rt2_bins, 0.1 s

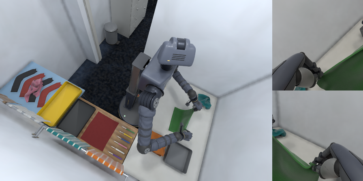R 531 -122 951, 10 46 -88, 95 23 22, 0, tips 16 40 125, 22 53 126, 4 49 126, -12 47 122, -27 49 109. L 517 104 980, 23 -3 -97, -96 14 -23, 0, tips 14 -47 122, 22 -49 125, 3 -48 126, -12 -47 122, -28 -49 109. Base. Camera 48 -497 2085, -10 38 -92, 85 51 12

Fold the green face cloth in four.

0 134 128 122 128 129 129 255 128 128 128 128 128 128 128 128 128 128 128 128 128 128 128 134 129 122 128 128 128 255 128 128 128 128 128 128 128 128 128 128 128 128 128 128 128 128 128 128
